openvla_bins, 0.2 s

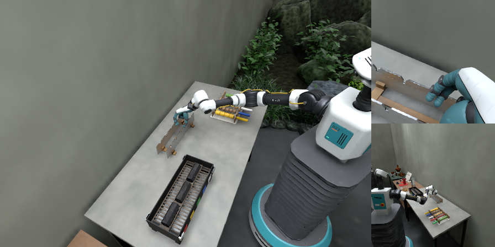R -30 5 1298, -10 89 44, -89 -27 37, 34, tips 15 22 124, 24 71 125, 6 71 125, -10 40 66, -21 39 59. Base. Camera 1030, -6 -72 -69

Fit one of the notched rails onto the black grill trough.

129 145 142 128 127 126 72 128 128 128 128 127 128 128 127 128 128 128 128 128 128 128 128 128 128
